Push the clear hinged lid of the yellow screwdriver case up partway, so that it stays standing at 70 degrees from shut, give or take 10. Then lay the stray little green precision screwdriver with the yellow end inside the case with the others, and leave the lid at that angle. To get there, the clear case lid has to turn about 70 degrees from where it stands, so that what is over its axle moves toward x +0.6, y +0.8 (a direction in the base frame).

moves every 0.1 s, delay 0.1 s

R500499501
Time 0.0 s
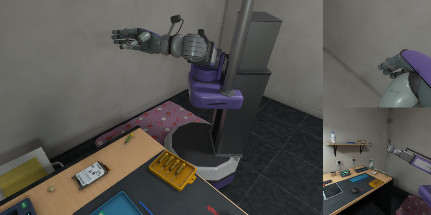C536 R467548408408503460460495591093t515490622i521603619m504605623r487605619l472601598e532561425

Rm500499500
Ri498500500m500485501r500493502l500498501
Ri496500500m500461494r500464501l501481507
R499500501i495500500m501443477r501442485l504457503
Rm502450466r503441464l509440481
Rm502472471r504464462l509453467
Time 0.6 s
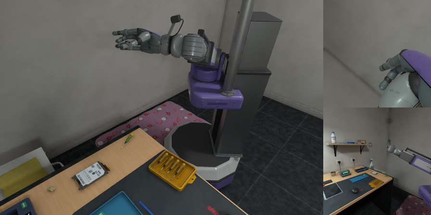C536 R467548408408503460460495591074t515490622i517603619m505554610r487556614l474569605e532561425

Rm501490485r503485473
Rm501498494l502495489
Rm500499498r500499494l502499495
Rt500504500i500497501l501499497
R501500501t500508500i499494502
R501501501t500510500i499491502l501500499
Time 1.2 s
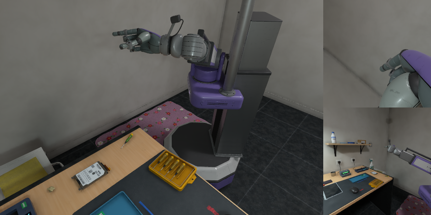C536 R467548408409503460460495591062t515492622i516602619m506536587r491532578l481532571e532561425

Rt500510499i499490502
Rt500509496i500491498
Rt500511489i500491493
Rt500510487i500491487
Rt501509489i501491486
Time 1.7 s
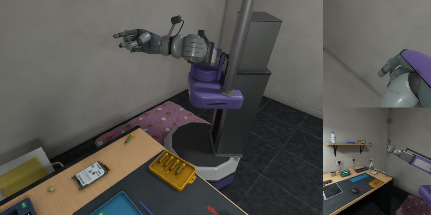C536 R468548408409503460460495591036t515510615i515586617m506536587r491532578l481532571e532562425

Rt501509493i502490491
R499499502t502509495i502491496
Rt500503499i500497498m500500499l501500499
R500499502t501511497i502489496m500499497r500499496l501499497
R500499502t500502499i500498500m500501500r500499500l501500500
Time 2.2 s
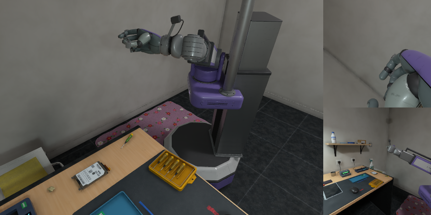C536 R468548408408503460460495591018t517522605i517574605m506536587r491532578l481532571e532562425

Rt501505498i501495499m500500499r500499499l501500500
Rt500497500i499503502m500501502r500500502l501501502
hold
R499496500500499501500
R498490500499498505500
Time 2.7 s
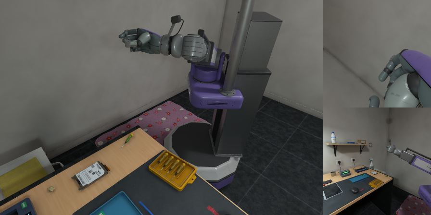C536 R468548408409503460460495591014t517525604i517571605m506536586r491531578l482532570e532562426

R497481499499497510500
R497472498499495514500
R498462496500492519500
R500455494501489523500
R505451491503486527500
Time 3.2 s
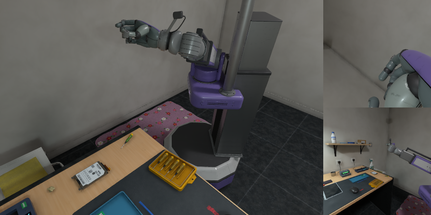C536 R467537407413487453455488588015t517524604i517571605m506537587r491531579l482532570e530561428

R511450487506484528500
R518452483510482529500
R523459478514480529500
R527471473520479528500
R527486470526479525500
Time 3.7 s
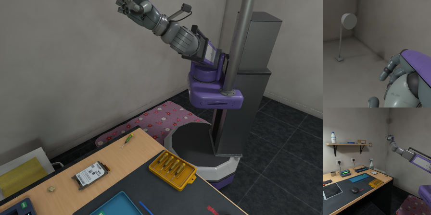C536 R475511396446460426446450567015t517524604i517572605m506537587r491531579l482532570e524559437

R524504469531481520500
R517522472536484514500
R507540477540488508500
R494554489542494502500
R482563502543501496500
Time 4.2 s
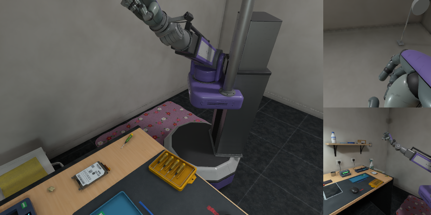C536 R485518382475494403451414518015t517524604i517572605m506537587r491531579l482532570e519558446

R471570516543508492500
R471579522542512488500
R498599505542507484500
R537621482544499482500
R566628471544493482500
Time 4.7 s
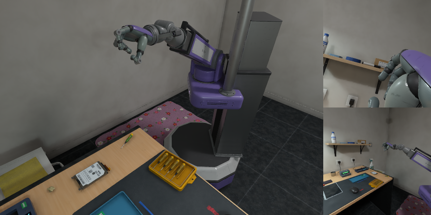C536 R476558386473561425438430465015t517524604i517572605m506537587r491531579l482532570e517561454

R576618480541491485500
R571599495537491488500
R563582505532492491500
R554567510528493493500
R543549512523495495500
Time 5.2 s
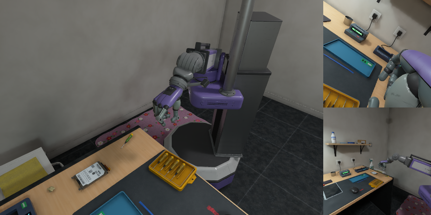C536 R510615380497597477434481427015t517524604i517572605m506537587r491531579l482532570e535579437

R532535511517496496500
R520521508511498498500
R509509505
R503502502502499499500
hold
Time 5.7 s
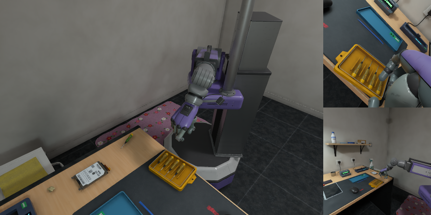C536 R524632386502600503438503422015t517524604i517572605m506537587r491531579l482532570e544586433

hold
hold
Ri503495502m500496501
Rm500501506
Ri503495502m499507510
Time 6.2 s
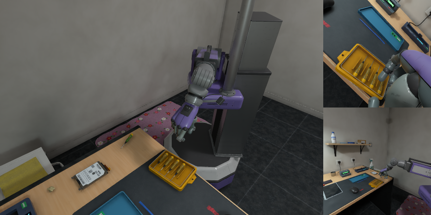C536 R525632386503600503438504421013t517524604i519569607m506535588r491531579l482532570e544586432

Ri502501503m499508510
Ri502512503m499509510
Ri502513503m500509509
Ri501513502m500510509
Ri501513501m500511508
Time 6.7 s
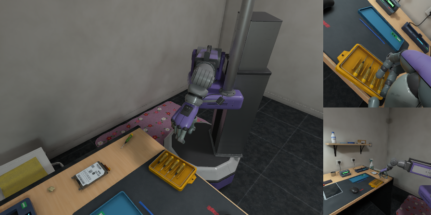C536 R525632386503600503438504421024t517524604i522578611m505548604r491531579l482532570e544586432

Ri501513500m500512507
Ri501513499m500512507
Ri501513498m500513506
Ri501513497m500513505
Ri501513497m500514504
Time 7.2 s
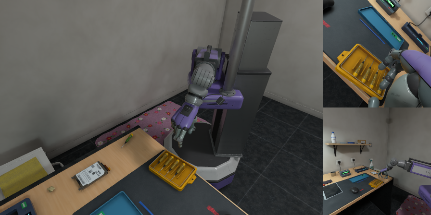C536 R525632386503600503438504421045t517524604i524599610m505567616r491531579l482532570e544586432

R498501499i501513496m500514503
R496503496i501511496m500515502
R495505493i501509497m499515501
R495506493i500506498m499515500
R495506493i500505499m500515499
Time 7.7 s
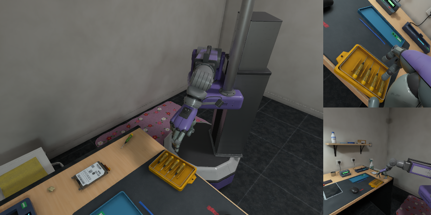C536 R523634383503600504438504421067t517524604i525618605m504593620r491531579l482532570e542588430

R494506493i500504499m500515498
R494506492i500504499m500515497
R494506492i500504498m500515496
R494505492i500504498m500515495
R494506492i500504498m500514494
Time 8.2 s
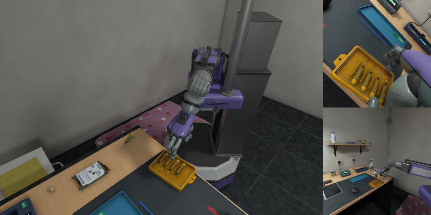C536 R520638379503600504438504421083t517524604i525625602m505618615r491531579l482532570e540590426

R495506493m500512495
R495507493i501503499m500509496
R495507493i501503499m500506497
R495508494500499500500i501503499m500506498
R496508495i500503498m500505498
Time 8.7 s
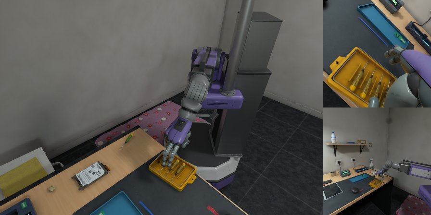C536 R518641375503600504438504421092t517524604i526629601m504631609r491531579l482532570e538593422

R497509496i500504498m500504498
R497510496i500503498m500505497
R498510497i500503498
R498511498i500504497m500504498
R498511499m500504498
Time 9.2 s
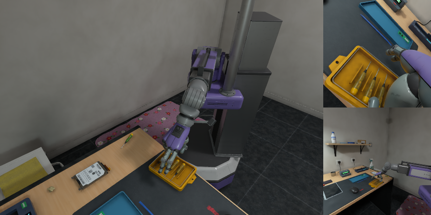C536 R517646373503600504439505421093t517524604i526634597m504639605r491531579l482532570e537597420

R498511499i500503497m500504498
R498510499i501503496m500504497
R499507500m500505496
R499504500m500505495
Ri500501500m500504496
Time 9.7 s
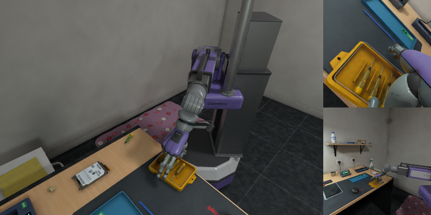C536 R516651372503600504439505421093t517524604i527640592m504647600r491531579l482532570e536601419

hold
hold
R500501501
R500504501
R500506501i500500499
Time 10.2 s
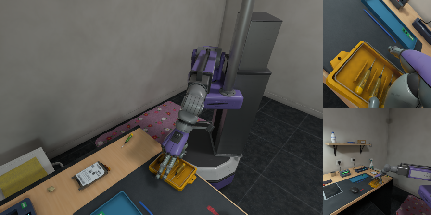C536 R516652372503600504439505421093t517524604i527640592m504650597r491531579l482532570e536602419

R499506501
R499507501i499500500
hold
Ri500500501
hold
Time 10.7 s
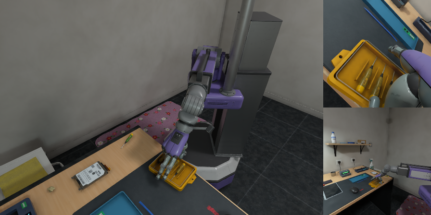C536 R516653372503600504439505421093t517525603i526640592m504650597r491531579l482532570e536602419

hold
R500502501
R501498503i500500499
R503497506
R506497510
R507500510
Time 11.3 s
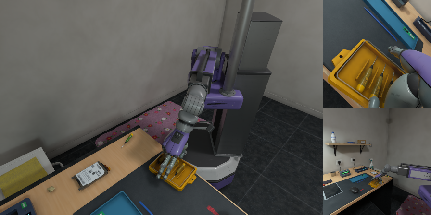C536 R517652373503600504439505421093t517524604i527641592m504650597r491531579l482532570e536602420

R505503508
R501504503
R498502499
R496501496
R495500495
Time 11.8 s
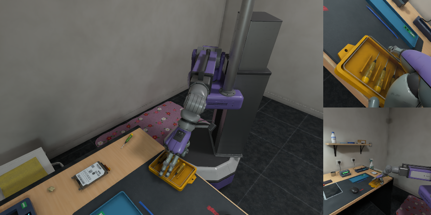C536 R518654375503600504439504421093t517524604i527641592m504650597r491531579l482532570e538603422

R495499495
R496499495
hold
hold
hold
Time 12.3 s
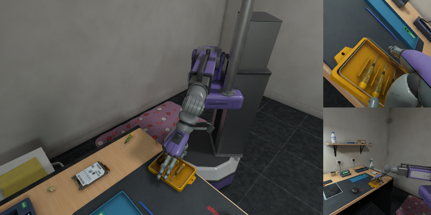C536 R517654373503600504439505421093t517523604i527641592m504650597r491531579l482532570e537603420

R499501501
R500501501
R500501501
R500501501
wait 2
Rm500488512
Rm499488512
Rm499488511
Rm499487510
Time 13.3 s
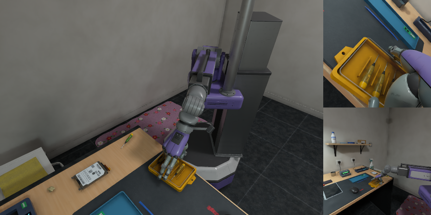C536 R517654373502600503439504421093t517523604i527641592m504642606r491531579l482532570e537603420

Rm499487510
Rm499487510
Rm499487510
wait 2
R500503502502501498500
R500504502505501496500
R500505502506500495500
R500506502506500495500
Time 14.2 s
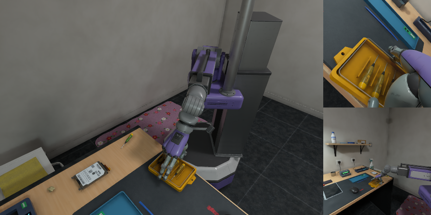C536 R517654373503600505439506421093t517523604i527641592m504642605r491531579l482532570e536603419

hold
R501505502503501497500
hold
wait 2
Rt496514500
Rt496515500
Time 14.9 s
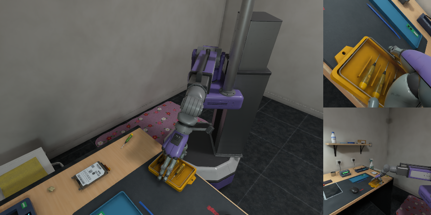C536 R517654373505600508439509421093t517523604i527641592m503644604r491531579l482532570e535602418

Rt498514500
Rm500482514
Rm500484513
hold
hold
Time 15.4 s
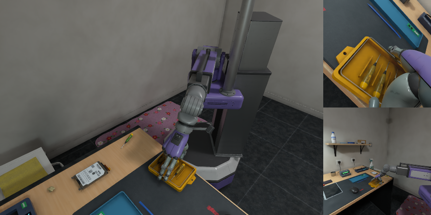C536 R517653373507599509439511421093t516525606i527641592m503645602r491531579l482532570e535602417

R498507502
hold
hold
hold
hold
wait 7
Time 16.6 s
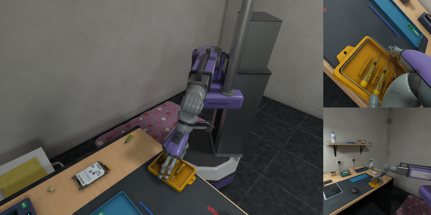C536 R518653374507599509440511421093t516530608i527641592m504646602r491531579l482532570e535601417

hold
R497508499504501497500
R497507499506501496500
R497506499507500494500
R497505500508500494500
R497505501508501494500i500502497
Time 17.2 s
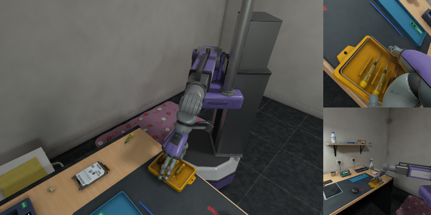C536 R518652373511598514440518422093t516530610i527641591m504647600r491531579l482532570e533600415

R498505502507501495500
R499505503506501495500
R500505504506501495500i500498502
R500506504506501494500
R500506504i500497504m498480517
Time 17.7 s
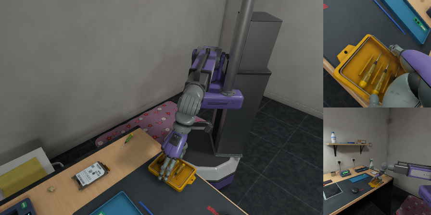C536 R518652374514597519441523423093t516531610i527642589m504649598r491531579l482532570e532598412

R501506504506501495500i500495506
R501506505506501495500i500493509
R501506505i500490511
R501506506506500494500
R501506505507500494500
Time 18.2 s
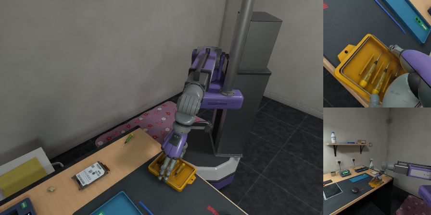C536 R518651374515597520441524423093t515532610i527642590m504649597r491531579l482532570e532598412

R501506505i500496505
R501505504508501494500i499494507
R501504504509501493500i499492509
R500502503510501492500i499491511
R500501503511501491500i499490511
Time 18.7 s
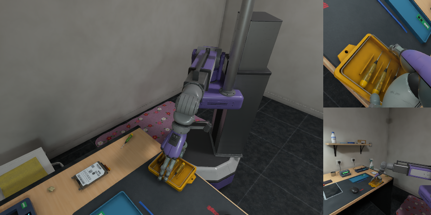C536 R518650374517596523442529424093t515532610i527642589m505650597r491531579l482532570e530597410

R499499502512501490500
R499498501512501490500
R498498501513501490500
R498499501512500490500
R499501503
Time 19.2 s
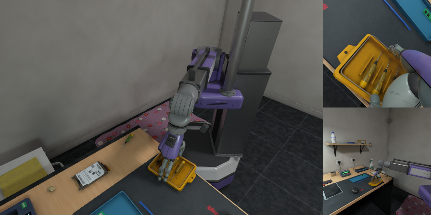C536 R517647373526590534445543428093t515532610i527642590m505649598r491531579l482532570e525593403

R501503504
hold
hold
R501507505503501498500
R502510505499501501500
R502513505495501504500
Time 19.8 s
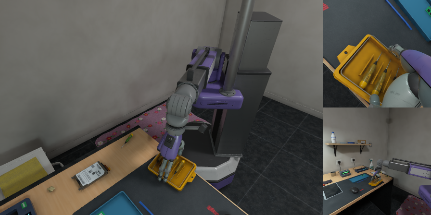C536 R517647373526590535446544428093t515531611i527641591m504648598r491531579l482532570e525592403

R502515505493501506500
R501515504492501506500
R501514504492501506500i501500500
R500513503493500505500m498483514
R499512502495500504500i500500501
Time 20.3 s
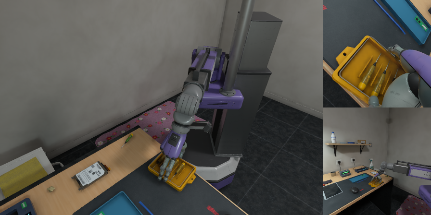C536 R518651373513598517441522423093t514530612i527640592m504646601r491531579l482532570e533599414

R498512500496501503500m498482515
R497513500496501502500
R497513499497501501500i499498502
hold
hold
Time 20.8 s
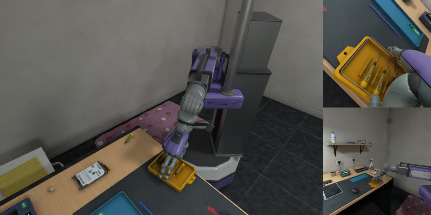C536 R518652374508599510440513421093t515531609i527639593m504646601r491531579l482532570e535601417

R497511499503501498500
R498510500505500496500
R499509501506500495500
R499508502507501494500i501501499
R500508503508501494500i502501498
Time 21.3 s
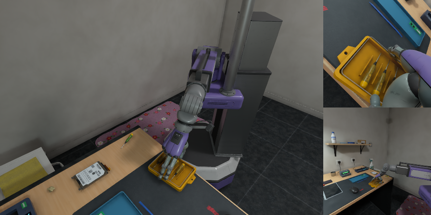C536 R518652374510599513440516421093t514531609i526640592m504647600r491531579l482532570e533600415

R501507504508501493500
R501506505509501493500i502498503
R501506505509501493500i502496505
R502505506509501493500i502496505
R502506507509501492500
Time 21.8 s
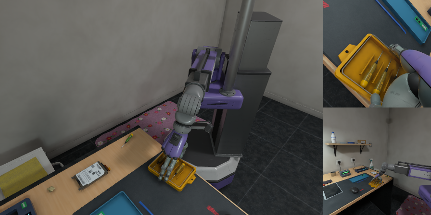C536 R518652374514597520441524423093t514533609i528643588m505650596r491531579l482532570e532598413

R503506507509501492500
R503507507509501493500i498494508
R504508507508501493500i497494508
Ri496494507
Ri499500501
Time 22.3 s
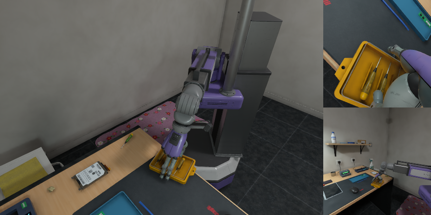C536 R519651376518595524442530424090t514537605i526638594m503646602r491531579l482532570e531597411

Ri501502497
Ri502503496
R500504503
R500498502i501501498
R499491501504500496500
R499486501502500498500
